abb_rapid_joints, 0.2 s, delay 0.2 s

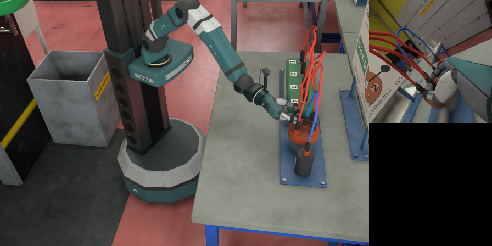R joints 12 41 92 -32 85, 818 -129 136, 88 42 -20, 42 -91 -5, 2, tips 17 34 105, 18 58 108, 6 45 63. Torso joints 472. Base. Camera 1135 -1141 1029, -48 57 -67, 81 58 -8
MoveAbsJ [12.3,41.4,91.7,-31.9,85.1], vmax, fine, tool0;
g_MoveTo 2.2;
Set_thumb [17.1,34.4,105.4];
Set_index [18.5,58.1,108.2];
Set_middle [6.2,45.2,62.5];
Set_torso [472.1];
Set_base [0.0,0.0,0.0];

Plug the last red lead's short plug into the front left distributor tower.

MoveAbsJ [12.2,43.0,91.9,-33.5,85.2], vmax, fine, tool0;
g_MoveTo 0.0;
Set_thumb [19.9,53.8,95.2];
Set_index [23.3,36.4,92.2];
Set_middle [6.2,45.3,62.4];
